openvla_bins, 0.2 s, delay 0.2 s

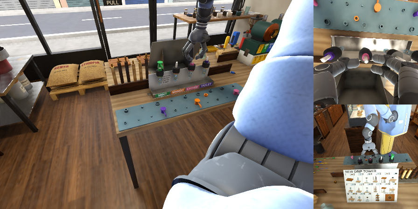R 229 -284 884, -7 76 65, -94 17 -30, 29, tips 0 -27 158, 15 25 160, -15 25 160. Base. Camera 1374, 0 -75 -66

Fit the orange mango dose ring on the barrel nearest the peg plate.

145 149 120 129 105 104 48 128 128 128 128 128 128 128 128 128 128 128 128
